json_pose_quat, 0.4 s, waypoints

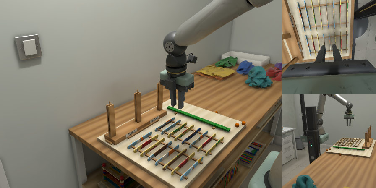R 50 -402 225, -12 0 -99, -1 100 0, 20. Base. Camera 667 26 593, -65 -64 -40, -70 72 -2
{"arm": {"position": [0.050, -0.402, 0.225], "rotation": [0.061, 0.003, -0.998, 0.000], "gripper": 0.020}, "base": [0.000, 0.000, 0.000]}

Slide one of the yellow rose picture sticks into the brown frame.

{"arm": {"position": [0.078, -0.367, 0.072], "rotation": [0.139, 0.009, -0.990, -0.001]}}
